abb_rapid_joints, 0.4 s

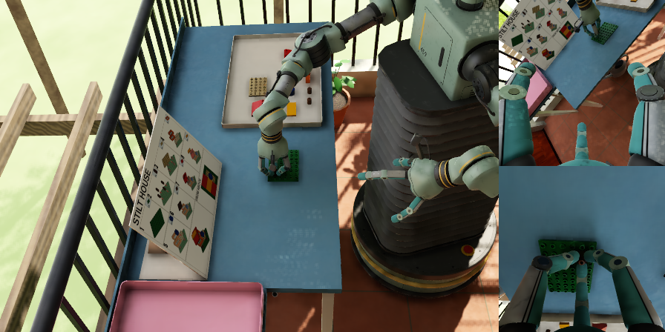R joints 75 -2 -83 51 -139 103 -115, 585 31 28, 0 1 -100, 71 -71 -1, 10, tips 0 -13 146, 11 6 146, -11 6 146. L joints -10 67 42 129 -108 94 -131, 386 367 279, 57 -51 -64, -68 -73 -2, 142, tips 0 82 147, 71 -41 147, -71 -41 147. Torso joints 303. Base. Camera 805 1111 1332, -9 -65 -76, -97 23 -9
T_ROB_R: MoveAbsJ [74.5,-1.7,-83.0,51.5,-138.7,103.5,-114.7], vmax, fine, tool0;
T_ROB_R: g_MoveTo 9.5;
T_ROB_R: Set_thumb [0.0,-13.0,145.9];
T_ROB_R: Set_index [11.0,6.0,146.1];
T_ROB_R: Set_middle [-11.0,6.3,146.3];
T_ROB_L: MoveAbsJ [-10.1,66.9,42.4,128.6,-107.7,94.5,-131.3], vmax, fine, tool0;
T_ROB_L: g_MoveTo 142.1;
T_ROB_L: Set_thumb [0.0,82.0,146.6];
T_ROB_L: Set_index [71.1,-41.0,146.5];
T_ROB_L: Set_middle [-71.1,-41.0,146.5];
Set_torso [303.0];
Set_base [0.0,0.0,0.0];

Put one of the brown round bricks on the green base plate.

T_ROB_R: MoveAbsJ [74.4,-1.7,-83.1,51.4,-138.6,103.4,-114.6], vmax, fine, tool0;
T_ROB_R: g_MoveTo 16.1;
T_ROB_R: Set_thumb [0.0,-17.5,145.9];
T_ROB_R: Set_index [14.6,7.7,146.1];
T_ROB_R: Set_middle [-14.3,8.1,146.2];
